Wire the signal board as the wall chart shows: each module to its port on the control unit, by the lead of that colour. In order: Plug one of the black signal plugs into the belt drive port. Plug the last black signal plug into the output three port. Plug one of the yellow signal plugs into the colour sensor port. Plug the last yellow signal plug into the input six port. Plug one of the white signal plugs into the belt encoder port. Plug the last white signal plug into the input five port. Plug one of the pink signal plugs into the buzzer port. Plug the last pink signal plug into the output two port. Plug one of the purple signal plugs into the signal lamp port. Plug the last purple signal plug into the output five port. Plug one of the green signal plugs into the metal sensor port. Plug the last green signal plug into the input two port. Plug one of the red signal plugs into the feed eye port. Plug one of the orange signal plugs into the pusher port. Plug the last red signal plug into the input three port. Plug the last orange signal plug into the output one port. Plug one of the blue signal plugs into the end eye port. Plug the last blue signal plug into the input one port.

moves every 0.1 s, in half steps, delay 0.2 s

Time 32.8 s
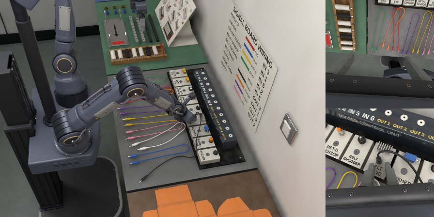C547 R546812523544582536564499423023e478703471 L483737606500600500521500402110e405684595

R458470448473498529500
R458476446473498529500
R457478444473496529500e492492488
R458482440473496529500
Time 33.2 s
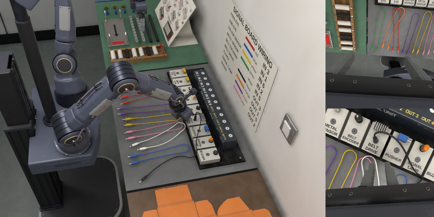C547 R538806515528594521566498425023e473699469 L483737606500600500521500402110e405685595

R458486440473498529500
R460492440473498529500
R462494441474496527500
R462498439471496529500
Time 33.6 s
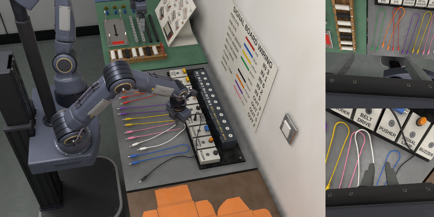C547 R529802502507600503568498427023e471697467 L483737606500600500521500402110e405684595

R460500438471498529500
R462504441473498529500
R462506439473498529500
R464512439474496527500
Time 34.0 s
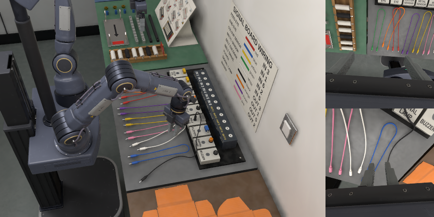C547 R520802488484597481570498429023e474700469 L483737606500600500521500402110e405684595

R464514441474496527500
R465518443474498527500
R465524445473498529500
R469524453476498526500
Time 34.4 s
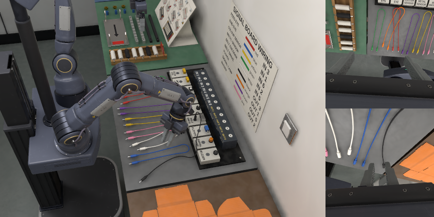C547 R513804477468588464572499431023e477703471 L483737606500600500521500402110e405684595

R477520466482498519500
R484512480489498512500
R493504492
hold
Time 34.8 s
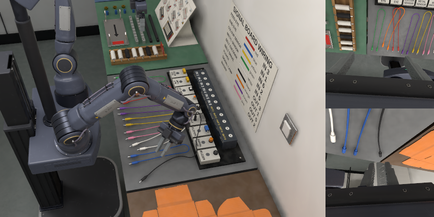C547 R507809467453573450573500432023e483710475 L483737606500600500521500402110e405684595

hold
R485508484
R470520469498502500500
R453536451
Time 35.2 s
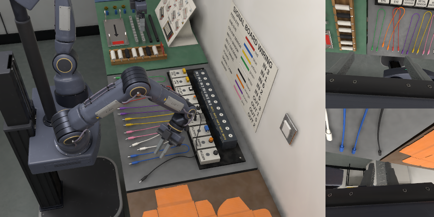C547 R507810466452571449574501432023e484711476 L483737606500600500521500402110e405684595

R445548441498504498500
R445556441
R457556452500502500500
R473546472
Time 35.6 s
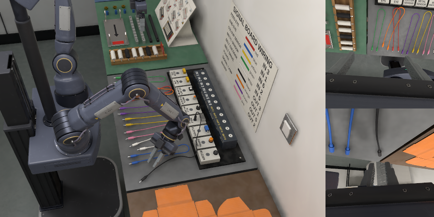C547 R498817457452571448572499431023e484711472 L483737606500600500521500402110e405684595

R485538484
R495522495
R497512497
R498504500
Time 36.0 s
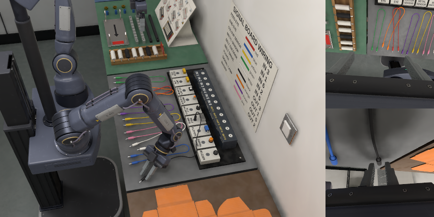C547 R492828450451571449572500430023e488715470 L483737606500600500521500402110e405684595

hold
hold
R500500500500500500478
hold
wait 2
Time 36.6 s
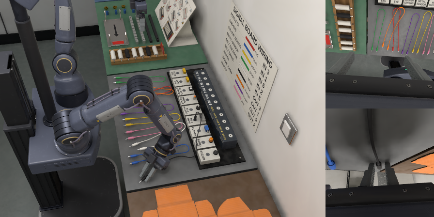C547 R491829450451570449572500430023e488717471 L483737606500600500521500402110e405684595

hold
R498500498
hold
hold
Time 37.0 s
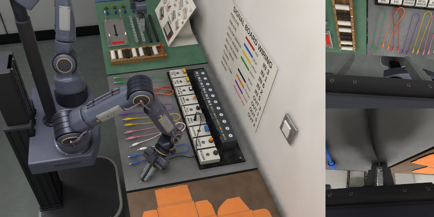C547 R492829450451571449572500430011e489717471 L483737606500600500521500402110e405684595

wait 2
R507480504505500495500
R522460511509502488500
R540440523514502483500
R552432534517504479500
R565430542520504476500
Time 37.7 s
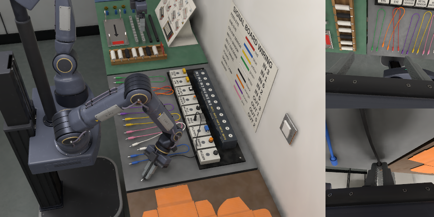C547 R494825451454574452571499430011e485712469 L483737606500600500521500402110e405684595

R572436548520504476500
R577442553520502476500
R580444558522502474500
R579446560522504472500
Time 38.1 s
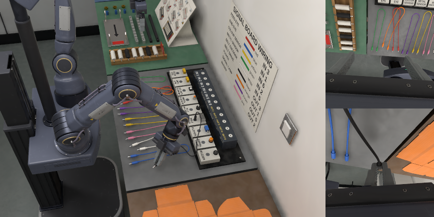C547 R510810461468588465569496428011e475701464 L483737606500600500521500402110e405684595

R579450560522504472500
R581454560522502474500
R581456562522502474500
R580460564522504472500
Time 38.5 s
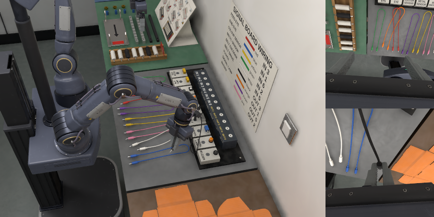C547 R527798474486597481566495425011e473699463 L483737606500600500521500402110e405684595

R584460567523504470500
R588464568523502470500
R589466570525502471500
R586470566524504472500
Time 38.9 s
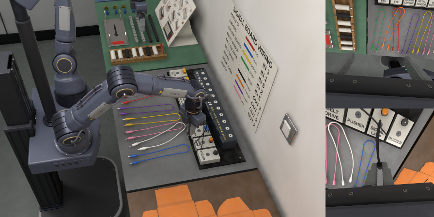C547 R543791487503600495564494423011e474700463 L483737606500600500521500402110e405684595

R586474567524504472500
R586482567523504470500
R587488570525506471500
R586504567525506471500
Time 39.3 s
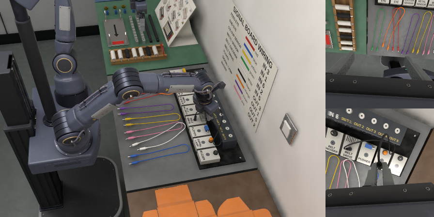C547 R562784502523597512561495421011e479705466 L483737606500600500521500402110e405684595

R579524562525506471500
R555554547523508470500
R533576529520508474500
R512580513517506477500
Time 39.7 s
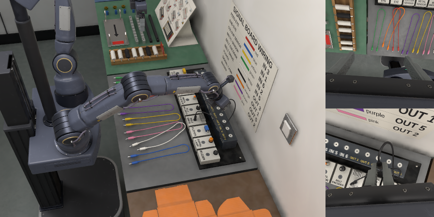C547 R581785517543586527557497418011e486713470 L483737606500600500521500402110e405684595

R498568502514504483500
R492548498509502488500
R493528496506502493500
R495512497
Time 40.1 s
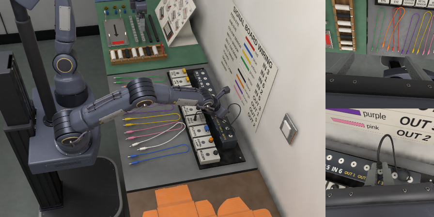C547 R585801521558573535552499415011e490719470 L483737606500600500521500402110e405684595

hold
hold
hold
hold
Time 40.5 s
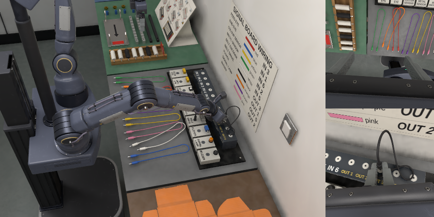C547 R585805520561571536552499414011e491720469 L483737606500600500521500402110e405684595

R500508500
R500516500
R500520500
R500516498
hold
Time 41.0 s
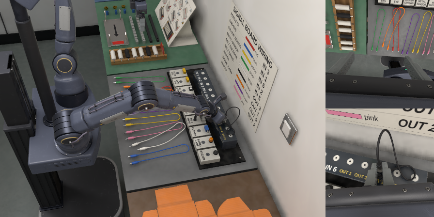C547 R585807521561571536552499414011e491721469 L483737606500600500521500402110e405684595

R498502498
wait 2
R498510500
R498518500
R498522500
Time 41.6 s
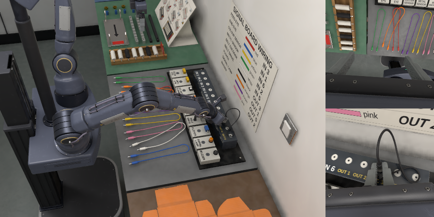C547 R585809521561570537552500414011e492723469 L483737606500600500521500402110e405684595

R498520498
R498520498
R498512498
R498504498
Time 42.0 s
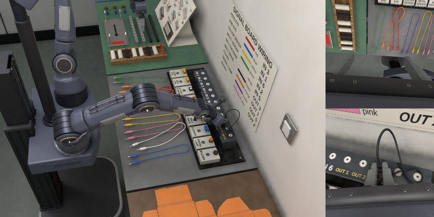C547 R585811521561570537552499414011e493724469 L483737606500600500521500402110e405684595

R498496498
R498494498
hold
hold
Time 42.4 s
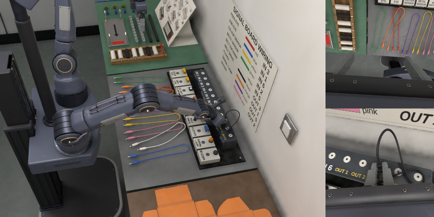C547 R585811521561571536552500414011e493724469 L483737606500600500521500402110e405684595

hold
R498494500500500500514
R498494500500500498511
hold
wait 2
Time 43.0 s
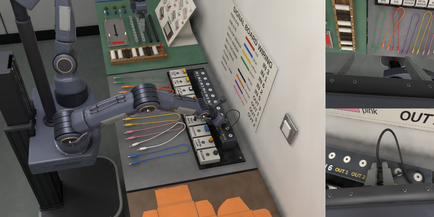C547 R585811521561571536552500414011e493724469 L483737606500600500521500402110e405684595

hold
R495498497500500502500 L496502501500500502460
R481486492496502509500 L482518508498500508460
R466472489494504517500 L465538519497500516460
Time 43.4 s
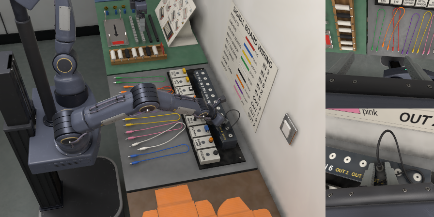C547 R585811521561570536552499414022e493724469 L483737606500600500521500402110e405684595

R443462488491506525500 L449558530495500523460
R423460486487506532500 L437576538494500529460
R413464494486506536500 L432582541493500531460
R410474499486506536500 L432580541493500533460
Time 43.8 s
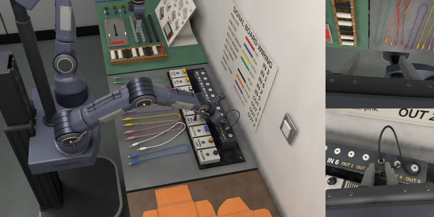C547 R578806519553578532549502413022e488716471 L476745610489599498521500402079e406685595

R405482506486508538500 L432580541493500533472
R404490510486508538500 L432580541495500534500
R403496514486508538500 L432580541495500534500
R402500518486506538500 L437574538494500529500
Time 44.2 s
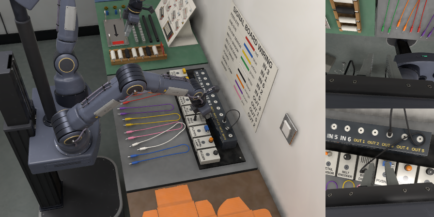C547 R560800518532592521544505410022e480706475 L462763619465593492521499402022e411687598

R406504519486506538500 L458550524496500520500
R410506520488508536500 L477524511500500510500
R409510522488508536500 L489508502501500504500
R405514525486506538500 L496500499
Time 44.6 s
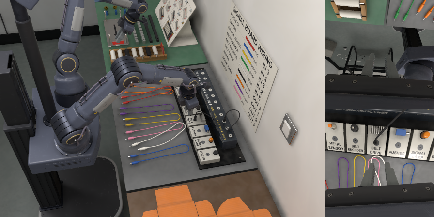C547 R539800522507599510538507408022e476703480 L450778627447584488521499402022e419691603

R407516525486506538500 L498498498500500500500
R409518525486506538500
R409520525486508538500 L498498498
R409522525488508538500
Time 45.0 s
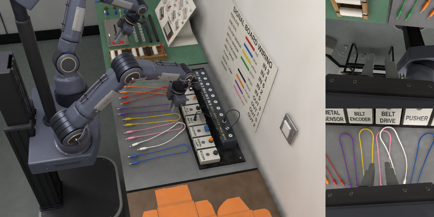C547 R520802527481598501531507405022e476705487 L449779627445583488521500402022e420692604

R413524524488508536500
R413528524486506538500
R415530523486506538500
R422532518489508534500
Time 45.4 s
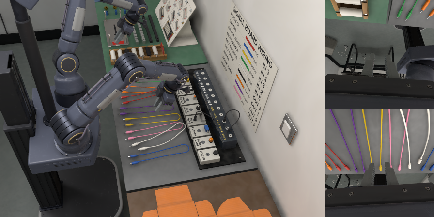C547 R501807533455589493524505403022e479711494 L449779627445583488521500402022e420692604

R438528511492506527500
R456522505494504519500
R475512501496502511500
hold
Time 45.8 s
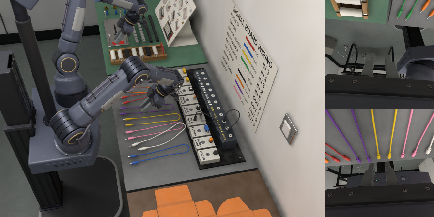C547 R485814537434574488519501402022e482720500 L449779627445583488521500402022e420692604

hold
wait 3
R499500496 L499496496
hold
hold
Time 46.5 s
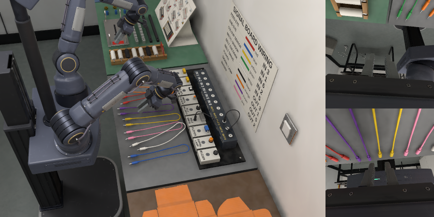C547 R482816538430571487518500402022e483722501 L449779627445583488521500402022e420692604

hold
R481506494
R459516491
R443532488502498500500
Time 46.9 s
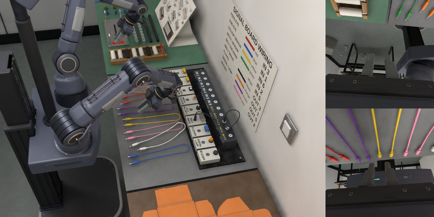C547 R482816537430571487518500402022e483722501 L449779627445583488521500402022e420692604

R439544487
R455548490
R475542495
R491528496500500498500
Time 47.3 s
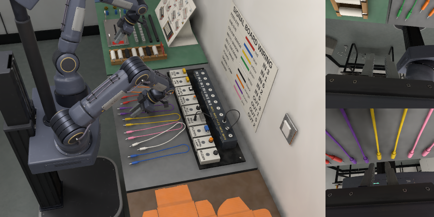C547 R472822536430570487519500402022e482721502 L449779627445583488521500402022e420692604

R495514497
R498504498
hold
R500500498500500500478
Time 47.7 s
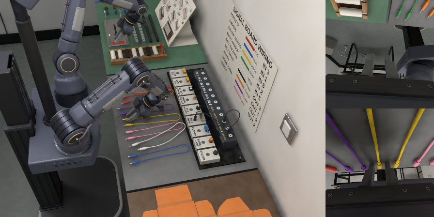C547 R468829535431571487519500402022e483724503 L449779627445583488521500402022e420692604

hold
hold
R498498498
hold
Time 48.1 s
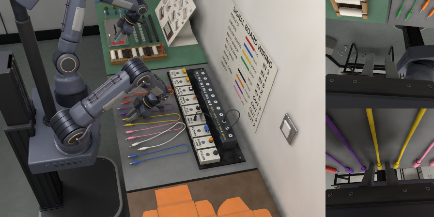C547 R469829535431571487519500402022e483725504 L449779627445583488521500402022e420692604

hold
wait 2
R502484500504498493500
R508466502507496485500
R519446508511492476500
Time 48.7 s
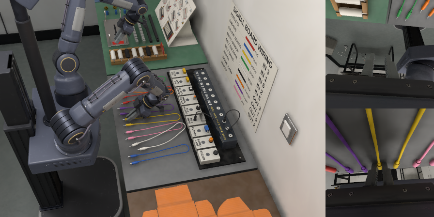C547 R469829535431571487519500402010e482723503 L449779627445583488521500402022e420692604

R528438514515490470500
R536438522515490468500
R543442528515488468500
R551448531515488466500
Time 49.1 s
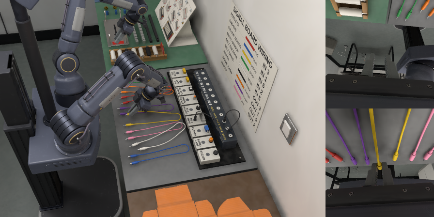C547 R473818538446584491525505403010e474709499 L449779627445583488521500402022e420692604

R552458534515488466500
R556462536517488467500
R556468536517488469500
R559472539517488469500
